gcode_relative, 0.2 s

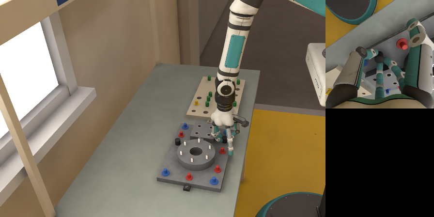R 464 70 40, -1 0 -100, 100 0 -1, 20, tips 0 -20 148, 91 -29 144, 10 13 147, -10 14 146, -89 -29 145. Base. Camera 438 1168 942, 20 -80 -56, -98 -19 -8

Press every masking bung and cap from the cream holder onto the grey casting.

G91 G1 X1.2 Y-1.5 Z12.0 A0.0 B0.0 C0.0 S20.4
M100 (thumb) 0.0 -1.5 -0.1
M100 (middle) 1.0 1.4 -0.3
M100 (ring) 0.0 1.0 -0.6
